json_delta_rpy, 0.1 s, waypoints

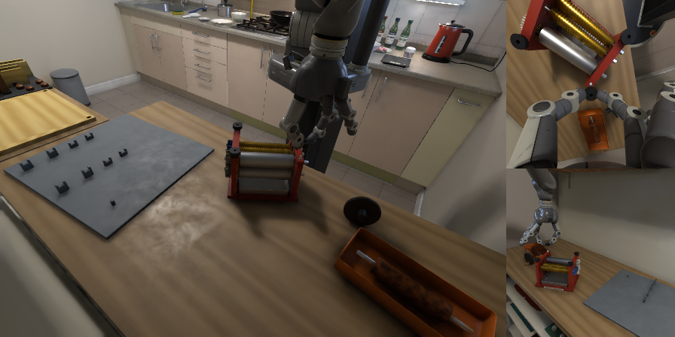R 386 378 194, 0 0 -100, -100 3 0, 17, tips 0 -20 175, 30 122 159, 0 20 177, -30 117 163. Base. Camera 745 682 480, -45 -62 -65, -84 54 7

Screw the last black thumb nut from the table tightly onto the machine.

{"arm": {"position": {"x": 0.0, "y": 0.0, "z": -6.0}, "rotation": {"roll": 0.0, "pitch": 0.0, "yaw": 7.5}, "grip": 0.02, "thumb": {"thumb_x": 0.0, "thumb_y": 25.6, "thumb_z": -12.4}, "index": {"index_x": 0.0, "index_y": 3.4, "index_z": -3.3}, "middle": {"middle_x": 0.0, "middle_y": -42.5, "middle_z": -23.9}, "ring": {"ring_x": 0.0, "ring_y": 1.9, "ring_z": -1.6}}, "base": {"forward": 0.6, "left": 0.0, "turn_left": 0.0}}
